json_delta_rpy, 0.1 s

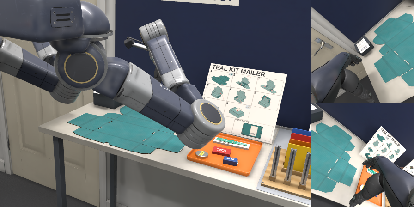R 484 -202 1014, 0 0 -100, 100 0 0, 96, tips 15 -12 123, 21 106 124, 4 106 125, -13 107 122, -28 104 102. L 489 252 995, 0 0 -100, -100 0 0, 96, tips 15 12 123, 21 -106 124, 4 -106 125, -13 -107 122, -28 -104 102. Base. Camera -426 -677 1344, 82 46 -33, 50 -86 5

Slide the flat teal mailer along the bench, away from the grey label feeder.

{"base": {"forward": 1.6, "left": -9.0, "turn_left": 0.8}}
